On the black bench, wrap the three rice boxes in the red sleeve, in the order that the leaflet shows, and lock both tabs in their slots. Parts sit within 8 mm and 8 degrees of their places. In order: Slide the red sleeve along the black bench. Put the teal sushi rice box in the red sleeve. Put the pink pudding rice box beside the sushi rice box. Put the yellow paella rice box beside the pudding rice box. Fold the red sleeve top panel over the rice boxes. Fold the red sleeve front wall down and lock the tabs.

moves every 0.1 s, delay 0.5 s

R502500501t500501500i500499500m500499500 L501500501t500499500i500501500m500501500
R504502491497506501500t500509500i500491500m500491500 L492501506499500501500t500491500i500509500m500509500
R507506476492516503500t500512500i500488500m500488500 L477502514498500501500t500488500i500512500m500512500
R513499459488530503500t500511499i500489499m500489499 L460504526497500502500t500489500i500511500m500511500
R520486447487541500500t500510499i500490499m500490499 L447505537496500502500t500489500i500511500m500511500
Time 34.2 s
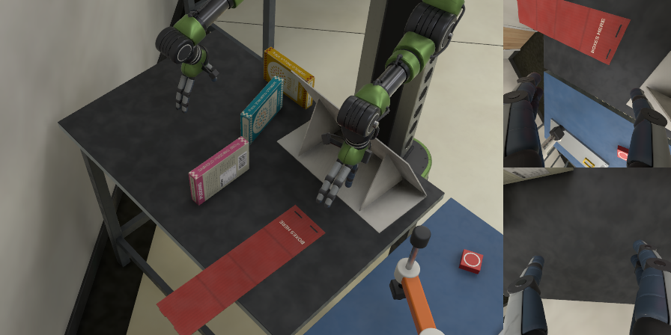C552 R460828576500600500440500420126t500425646i512574647m488574647e507742620 L551818478471588462553548570126t500575645i512426647m488426647e610756557

R527472441487548496500t500511500i500489500m500489500 L441506545496500503500t500489500i500511500m500511500
R532464439487551492500t500512500i500488500m500488500 L440506549496500504500t500489500i500511500m500511500
R533466445489548491500t500512500i500488500m500488500 L447504546496500504500t500489500i500511500m500511500
R530473454491541491500t500512500i500488500m500488500 L456503539496500503500t500489500i500511500m500511500
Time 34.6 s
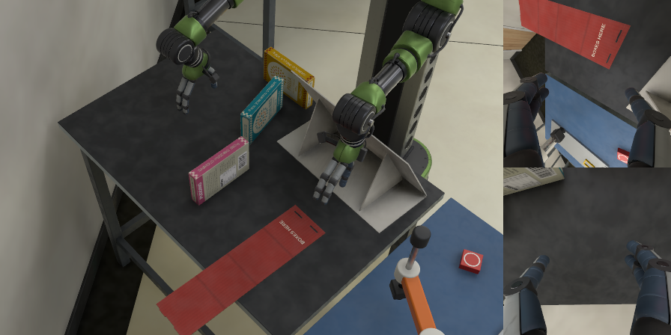C552 R462829569497600493428493431108t500437646i512561647m488561647e507741619 L544819482470587460552550569108t500564646i512438647m488438647e607756559

R522483469493528493500t500502500i500499500m500499500 L471502527t500489500i500511500m500511500
R513491484496515496500t500509500i500493500m500493500 L485501515499500502500t500496500i500503500m500503500
Rt500504500i500496500m500496500 Lt500488498i500510499m500510499
R502499499t500508500i500494500m500494500 Lt500497499i500503499m500503499
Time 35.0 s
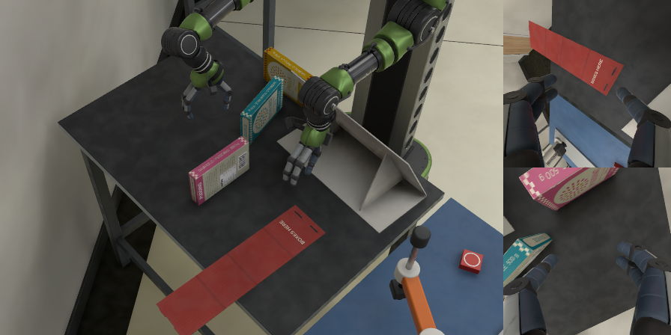C552 R471819548495598482402492483080t500451645i512548647m488548647e513747619 L524820498467584456550555567082t500550646i512451647m488451647e600756566

R502500500499500500500t500517497i500486498m500486498 Lt500489498i500510499m500510499
Rt500499500i500499500m500499500 Lt500503500i500498500m500498500
Rt500495500 Lt500504501
hold
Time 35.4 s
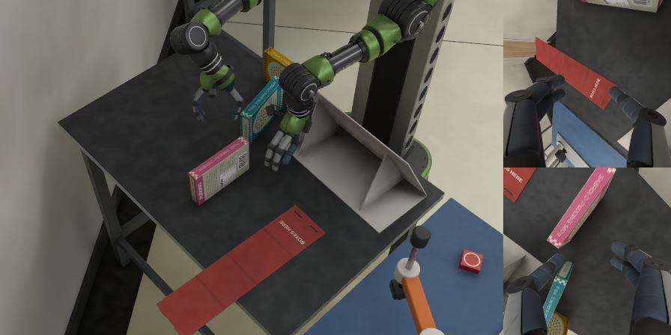C552 R476814539496597478400497508063t500460646i512540647m488540647e516750620 L516821505466582454549557566061t500539646i512461647m488461647e596755570

hold
hold
R501501502 L502501501
hold
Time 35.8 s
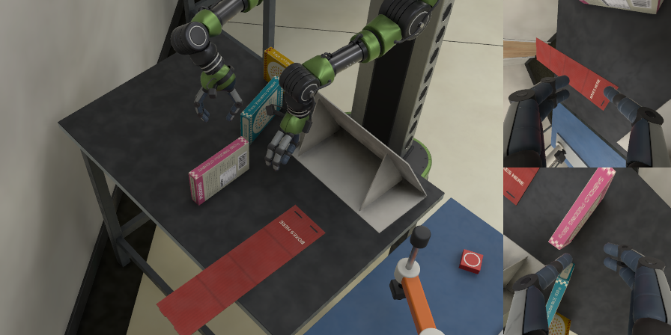C552 R476814539496597477400498508055t500464645i512535646m488535646e516750620 L516821505466582454549557566055t500537645i512464646m488464646e597755570

L503500501
R502500501
hold
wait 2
B504498505
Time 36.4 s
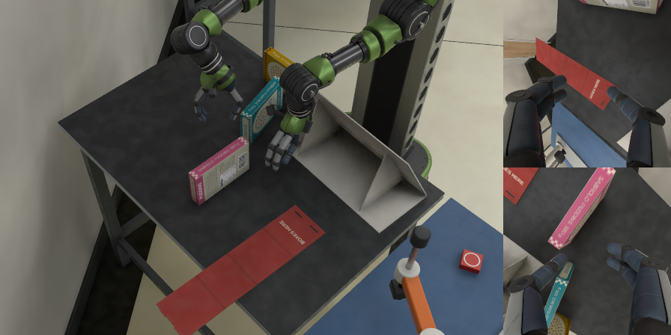C552 R476814539496597477400498508059t500461645i512538647m488538647e516750620 L517821505466582454549557566059t500539646i512462646m488462646e597756570

B512495513
L500501500 B520491522
B528488530
B534485538
B541483545
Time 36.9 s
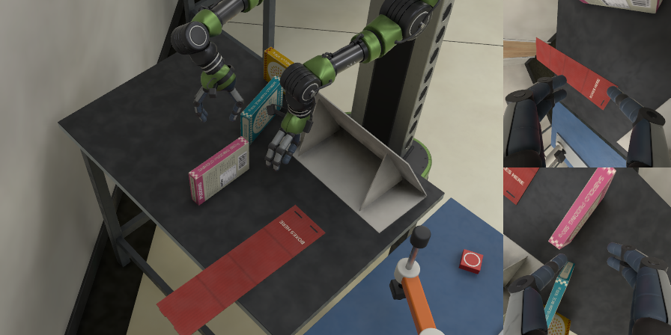C552 R476814539496597477400498508059t500461645i512538647m488538647e516750620 L517821505466582454549557566059t500539646i512462646m488462646e597756570

B545481550
B549480554
B550479556
B551479557
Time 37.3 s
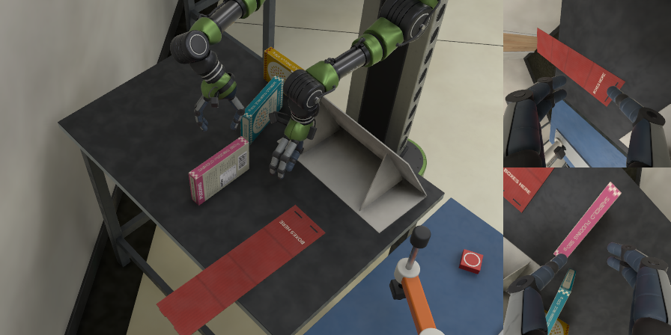C552 R477814525497597477400498501059t500461645i512538647m488538647e509749605 L520821493469582452544557569059t500539646i512462646m488462646e594755562

B552480557
B550480554
B546481550
B541482546
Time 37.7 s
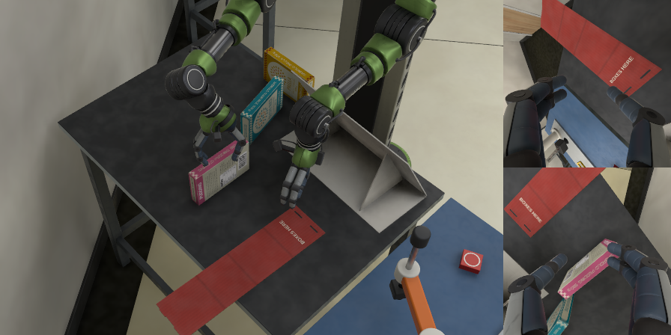C552 R479814495501597477401498487059t500461645i512538647m488538647e500750579 L526821470476582448534557575059t500539646i512462646m488462646e590755549

B535485540
B529487533
B521491524
B513494515
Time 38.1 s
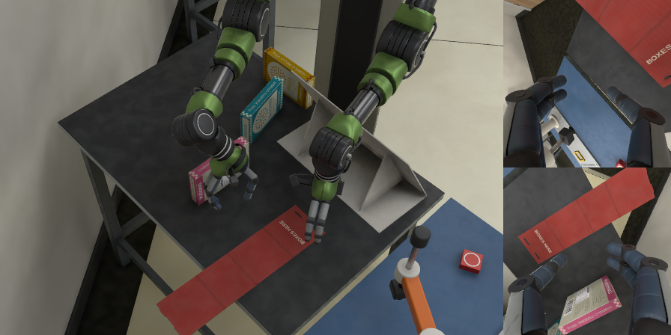C552 R488815463505597477404498471059t500461645i512538647m488538647e495750550 L538821445485582445521557579059t500539646i512462646m488462646e589756534

B506497507
hold
hold
hold
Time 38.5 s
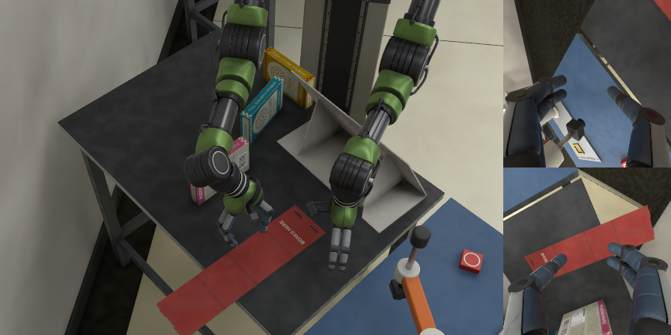C552 R497814443507597478408498461059t500461645i512538647m488538647e494751532 L549821431491582443512557581059t500539646i512462646m488462646e590756526

hold
hold
hold
hold
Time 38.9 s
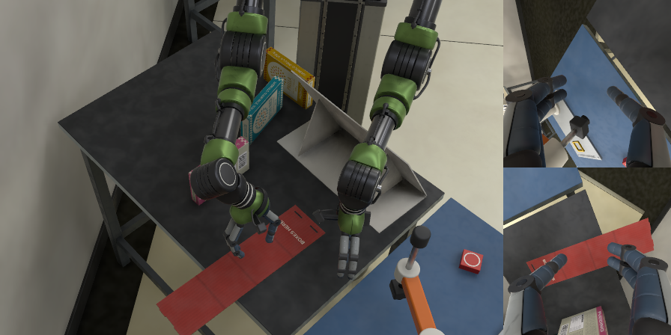C552 R499814439507597478409498459059t500461645i512538647m488538647e494751530 L551821428492582443511557581059t500539646i512462646m488462646e590756525

hold
hold
hold
hold
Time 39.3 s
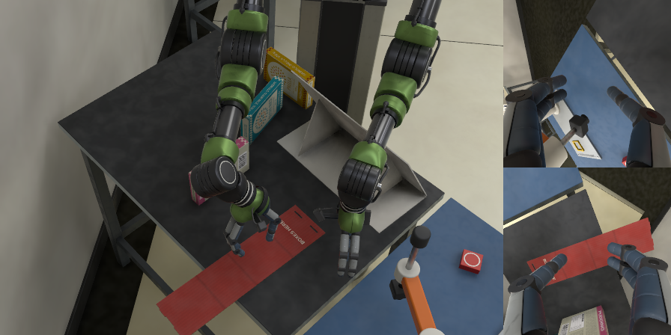C552 R499814439507597478409498459059t500461645i512538647m488538647e494750529 L551821428492582443511557581059t500539646i512462646m488462646e589756524

hold
R501503501 L501503501
R501508501e500505497 L501508501e499506497
R501515502e500513497 L501515501e499513497
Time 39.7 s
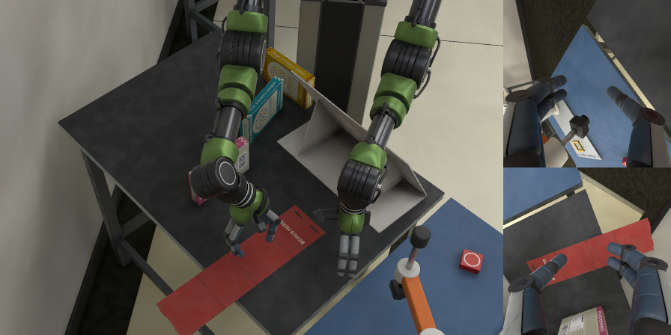C552 R499814439507597478409498459059t500461645i512538647m488538647e494750529 L551821428492582443511557581059t500539646i512462646m488462646e590756524

R501518502e499517497 L501518501e499518497
R500514501e499512497 L500514501e499513497
hold
R500502501
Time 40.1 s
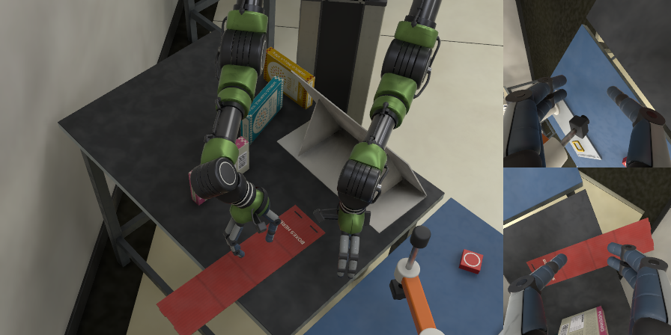C552 R499815439507597478409498459059t500461645i512538647m488538647e494750529 L551822428492582443511557581059t500539646i512462646m488462646e590756524

hold
hold
hold
hold
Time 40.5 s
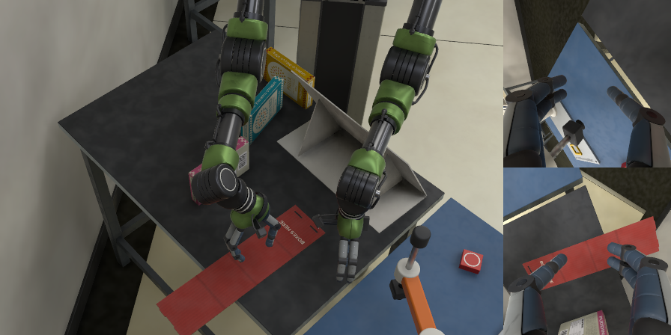C552 R499820439507597478409498459059t500461645i512538647m488538647e494756529 L551827428492582443511557581059t500539646i512462646m488462646e590762524

R506512511503504500500 L509495512501497507500
R512525522506509501500 L518488526503493515500
R519540536509514501500 L528481542504490523500
R524545543510517502500 L533474551504488527500
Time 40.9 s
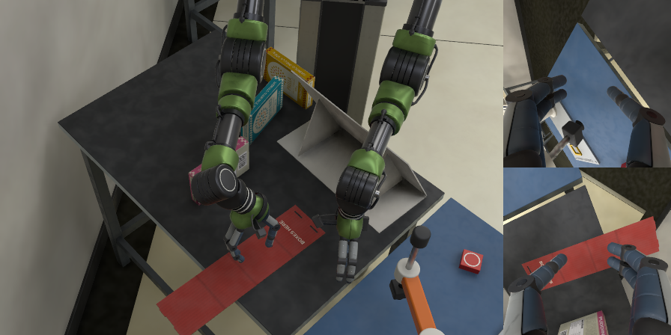C552 R499820439507597478409498459059t500461645i512538647m488538647e494756529 L551827428492582443511557581059t500539646i512462646m488462646e589762524

R525550548511518502500 L532472558504488529500
R525550548511518502500 L525473561504488528500
R521544542510516502500 L504481561501488521500
R516535534508513501500 L481490560499489512500
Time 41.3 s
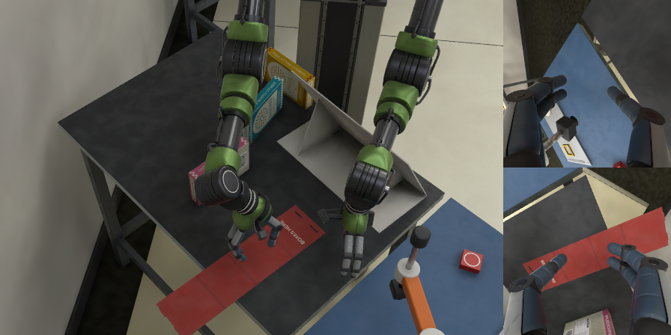C552 R501825443506598482407499465059t500461645i512538647m488538647e495758531 L554825433487582445501556583059t500539646i512462646m488462646e593766528

R509521521505508501500 L460497556497490504500
R503510511502504500500 L450501550496491499500
L452502539496493497500
L460502528497495497500
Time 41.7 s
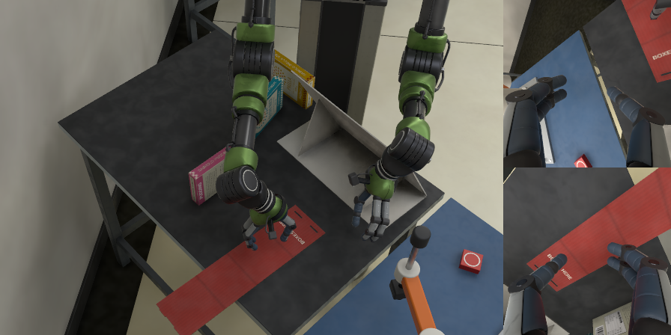C552 R510844461501600496401500487059t500461645i512538647m488538647e501771545 L564814455467577445469547583059t500539646i512462646m488462646e609782553

L475501516
hold
L498501503500500500500
hold
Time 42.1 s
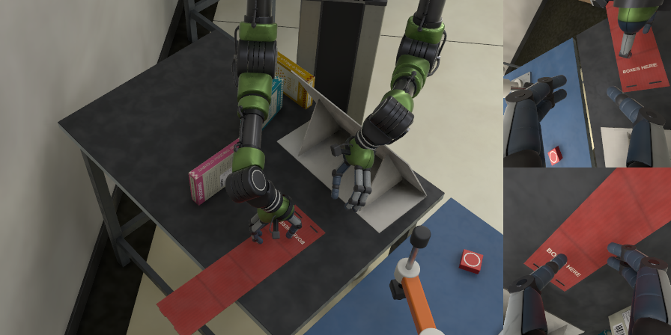C552 R512849466500600500400500495059t500461645i512538647m488538647e502773549 L551813470472574439460549577059t500539646i512462646m488462646e609785566

hold
R500514501 L500500501
R500526501
R500531501
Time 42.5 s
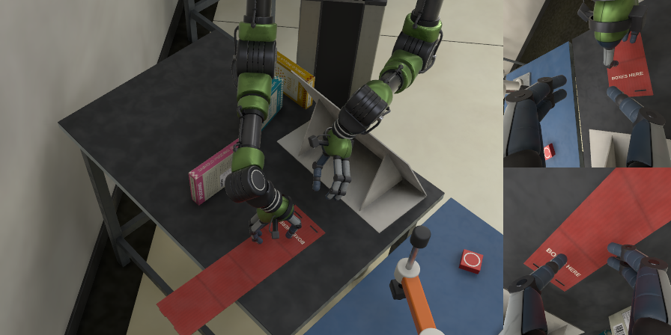C552 R512849466500600500400500495059t500461645i512538647m488538647e502773549 L543814476476573436458551575059t500539646i512462646m488462646e608785569

R500526500
R500516501
R499508502500499500500
R496506506500496500500
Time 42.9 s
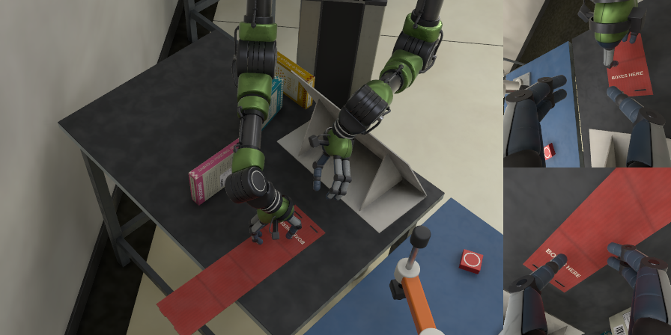C552 R512851466500600500400500495059t500461645i512538647m488538647e502773549 L543813476476573436458551575059t500539646i512462646m488462646e608785569

R491506509500491499500t500499501
R487506513500486499500
R483506517501483500500i500502501m500503501
R482507519501481500500i500503501
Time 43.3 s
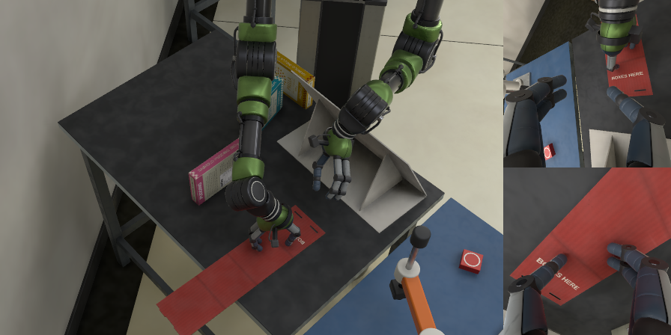C552 R512858466499600500400499495059t500461645i512537646m488537646e502770545 L543813476476573436458551575059t500539646i512462646m488462646e608785569

R481507519501480500500t500502500i500504501m500505501
R481507519501480500500m500506501
R481507519501481501500i500505501
R483507517501483501500m500507501
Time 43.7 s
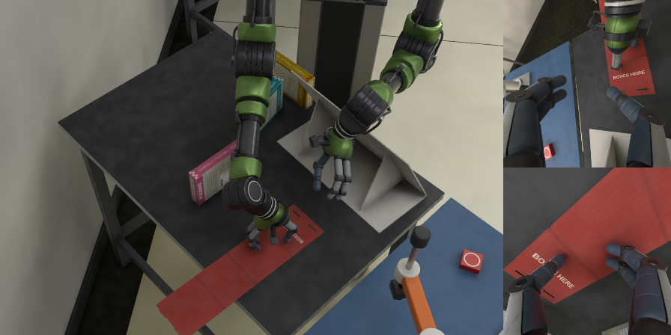C552 R510858468500600499401500484059t500460646i512536646m488535646e501770545 L543814476476573437458551575059t500539646i512462646m488462646e608785569

R486507514501486500500i500505501m500507501
R491507510
Rm500506502
hold
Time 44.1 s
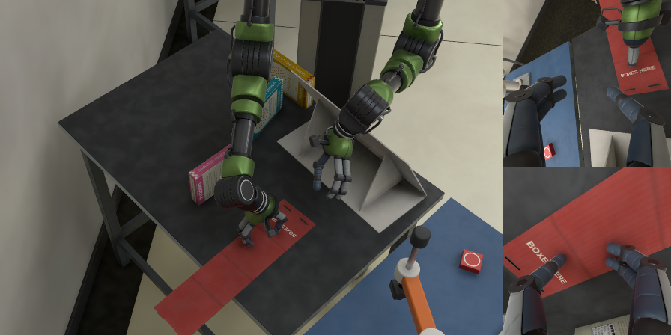C552 R503858473500600499409500459059t500461645i512537646m488535646e499771546 L543813476476573436458551575059t500539646i512462646m488462646e608785569

hold
R499500503501500500500m500505501
R503493500500500500500
R518490492496500501500
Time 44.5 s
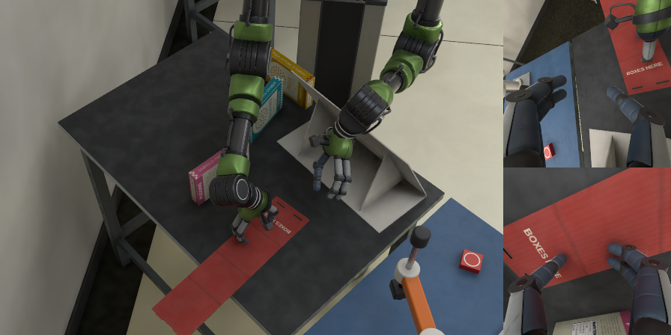C552 R500858476500600499414500448060t500461645i512538647m488538646e498771547 L543813476476573436458551575059t500539646i512462646m488462646e608785569

R536490483492501502500i500498500m500500499
R551494477490501504500i500497499m500496499
R555498474489501504500t500499500
R545503477492500503500
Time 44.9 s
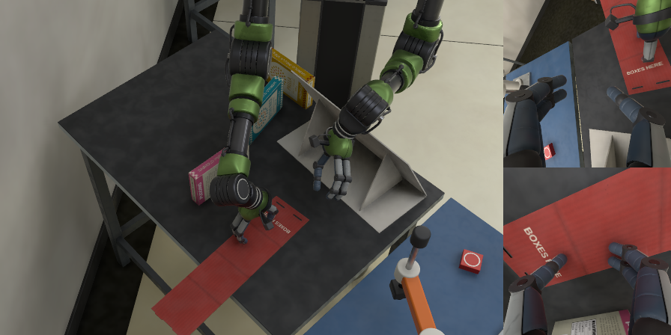C552 R500858476500600499414499448062t500461645i512540647m488540647e498771547 L543814476476573437458551575059t500539646i512462646m488462646e608785569

R529508483
R512509491m500499500
R501508499
R494504506
